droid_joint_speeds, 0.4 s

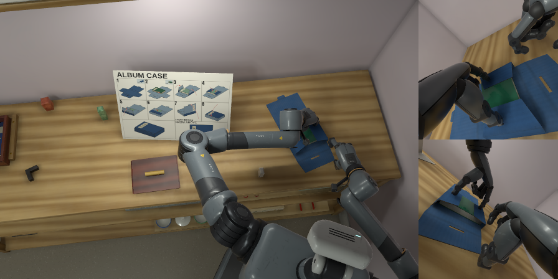R joints 23 40 -52 114 5 -42 42, 557 -6 822, 34 22 -91, 75 53 40, 28, tips 17 15 108, 27 76 109, 6 44 75, -13 40 67. L joints 49 61 -65 110 46 -50 42, 601 134 821, 0 1 -100, -89 45 0, 55, tips 17 2 124, 28 -97 125, 6 -44 75, -13 -40 66. Torso joints 589. Base. Camera -114 195 2209, 34 17 -93, 44 -90 0

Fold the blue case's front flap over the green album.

[-0.04, 0.02, 0.00, 0.00, 0.01, 0.07, -0.01, 0.70, 0.000, 0.000, 0.000, 0.000, 0.000, 0.000, 0.000, 0.000, 0.000, 0.000, 0.000, 0.000, 0.00, 0.00, 0.00, 0.00, -0.01, 0.00, 0.01, 0.45, -0.002, 0.003, -0.002, 0.001, 0.003, -0.001, 0.000, 0.000, 0.000, 0.000, 0.000, 0.000, 0.000, 0.000, 0.000, 0.000]
